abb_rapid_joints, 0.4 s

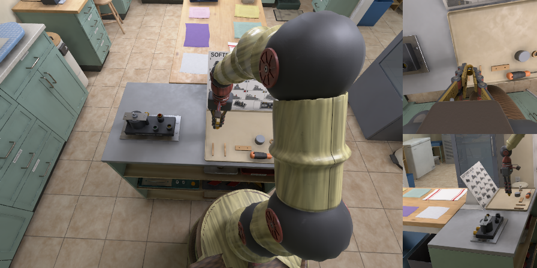R joints 7 -1 35 106 -1 41 20, 482 -62 141, -1 -1 -100, -44 -90 2, 13. Torso joints 266. Camera 40 169 862, 49 -17 -86, -32 -95 0
MoveAbsJ [7.4,-1.5,34.7,105.7,-1.2,41.3,19.8], vmax, fine, tool0;
g_MoveTo 12.6;
Set_torso [265.5];

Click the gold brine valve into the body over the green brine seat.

MoveAbsJ [-5.5,3.9,32.9,99.2,0.1,44.1,34.5], vmax, fine, tool0;
g_MoveTo 0.0;
